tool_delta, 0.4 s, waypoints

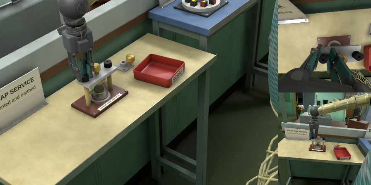R -225 783 1240, -1 100 0, 87 1 50, 25. Base. Camera 918, -3 58 82, 100 6 0

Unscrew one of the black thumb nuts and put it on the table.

R494490499500499407475 B501500500
